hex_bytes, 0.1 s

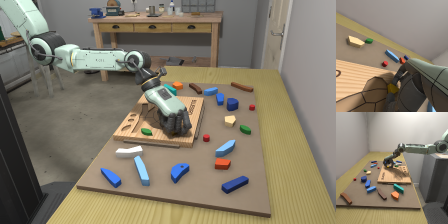R 3 474 744, 3 100 -4, 71 -5 -70, 13, tips 23 33 129, 24 77 131, 8 54 76, -14 52 67. Base. Camera 509, -2 47 88, 100 4 0

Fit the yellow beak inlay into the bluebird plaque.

8008027E0800800800D0F8007F28007F98197F98007F38348007EC82D800800800
